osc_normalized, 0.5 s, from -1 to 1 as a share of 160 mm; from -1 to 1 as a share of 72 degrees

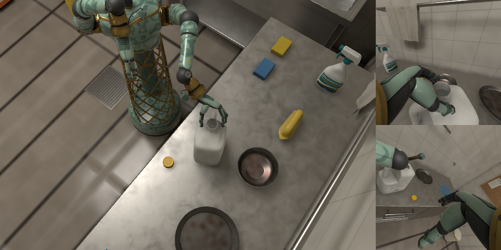R 395 12 1295, 0 0 -100, 100 0 0, 81, tips 13 -10 103, 18 89 104, 3 90 105. L 595 266 1161, 71 -8 -70, -11 -99 0, 64, tips 13 -1 105, 18 -78 105, 4 -78 105. Camera 994 134 2188, -37 4 -93, 13 99 -1

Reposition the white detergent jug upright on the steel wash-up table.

[0.000, 0.000, 0.000, 0.000, 0.000, 0.000, -1.00, 0.000, 0.000, 0.000, 0.000, 0.000, 0.000, 0.000, 0.000, 0.000, -0.015, -0.009, 0.001, 0.000, 0.000, 0.000, -0.63, 0.000, 0.000, 0.000, 0.000, 0.000, 0.000, 0.000, 0.000, 0.000]
